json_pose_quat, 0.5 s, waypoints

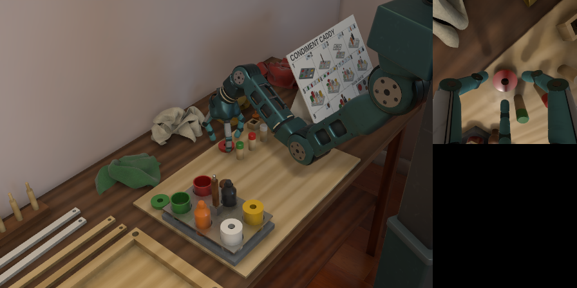R 571 183 48, 0 0 -100, -70 -72 0, 70, tips 0 -43 153, 37 22 152, -37 22 153. Base. Camera -532 614 887, 76 -28 -59, -37 -93 -5
{"arm": {"position": [0.571, 0.183, 0.048], "rotation": [0.000, 0.927, -0.376, -0.001], "gripper": 0.070, "thumb": [0.000, -0.043, 0.153], "index": [0.037, 0.022, 0.152], "middle": [-0.037, 0.022, 0.153]}, "base": [0.000, 0.000, 0.000]}

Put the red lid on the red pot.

{"arm": {"position": [0.571, 0.182, 0.033], "rotation": [0.000, 0.927, -0.376, 0.001], "gripper": 0.052, "thumb": [0.000, -0.031, 0.153], "index": [0.028, 0.017, 0.153], "middle": [-0.027, 0.016, 0.153]}}
